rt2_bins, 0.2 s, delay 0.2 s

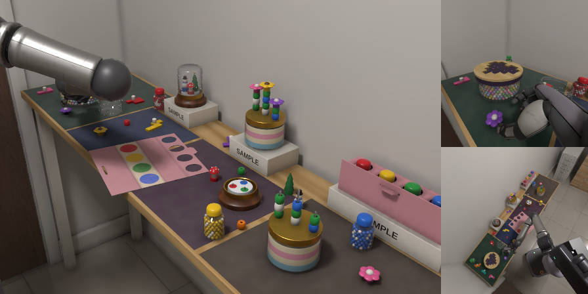R 424 -204 54, 40 57 -72, 82 -57 0, 30, tips 12 10 105, 13 69 106, 5 36 62, -8 34 55. Base. Camera -916 -666 609, 88 0 -47, 1 -100 1

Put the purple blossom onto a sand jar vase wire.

0 134 136 118 128 128 128 161 128 128 128 128 128 128 128 128 128 128 128 128 128 128 128
